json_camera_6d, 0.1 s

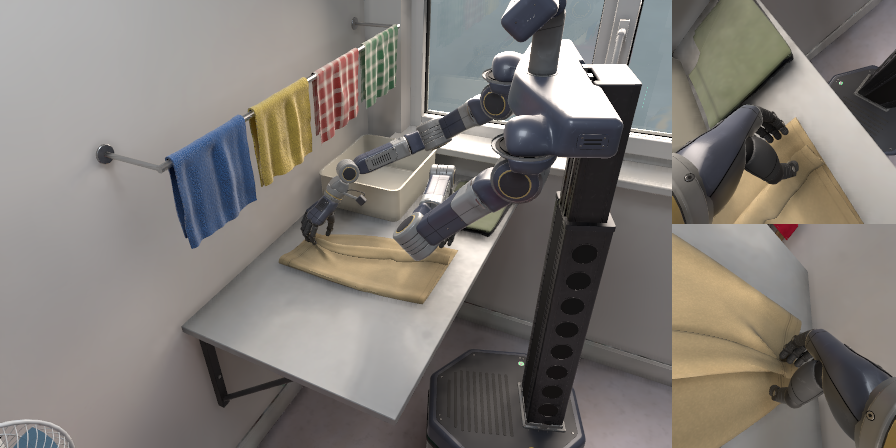R -50 42 1759, -5 75 66, -77 40 -50, 46, tips 15 16 124, 21 77 125, 4 77 125, -12 78 122, -28 80 109. L 338 58 1662, -16 97 19, -48 9 -87, 45, tips 15 -17 124, 21 -77 125, 4 -77 125, -12 -78 121, -28 -80 109. Base. Camera 1808, -7 -83 -56
{"right": {"position": [-0.050, 0.042, 1.759], "rotation": [0.640, 0.532, -0.554, -0.767, 0.400, -0.502], "gripper": 0.046, "thumb": [0.015, 0.016, 0.124], "index": [0.021, 0.077, 0.125], "middle": [0.004, 0.077, 0.125], "ring": [-0.012, 0.078, 0.122], "little": [-0.028, 0.080, 0.109]}, "left": {"position": [0.338, 0.058, 1.662], "rotation": [0.862, 0.232, -0.450, -0.480, 0.091, -0.873], "gripper": 0.045, "thumb": [0.015, -0.017, 0.124], "index": [0.021, -0.077, 0.125], "middle": [0.004, -0.077, 0.125], "ring": [-0.012, -0.078, 0.121], "little": [-0.028, -0.080, 0.109]}, "base": [0.000, 0.000, 0.000]}

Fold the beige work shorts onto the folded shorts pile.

{"right": {"position": [-0.043, 0.033, 1.762], "rotation": [0.640, 0.531, -0.555, -0.767, 0.401, -0.501], "gripper": 0.054, "thumb": [0.015, 0.011, 0.124], "index": [0.021, 0.082, 0.125], "middle": [0.004, 0.082, 0.125], "ring": [-0.012, 0.083, 0.122], "little": [-0.028, 0.085, 0.109]}, "left": {"position": [0.341, 0.047, 1.663], "rotation": [0.862, 0.231, -0.451, -0.488, 0.140, -0.861], "gripper": 0.053, "thumb": [0.015, -0.012, 0.124], "index": [0.021, -0.082, 0.125], "middle": [0.004, -0.082, 0.125], "ring": [-0.012, -0.083, 0.121], "little": [-0.028, -0.085, 0.109]}, "base": [0.000, 0.000, 0.000]}
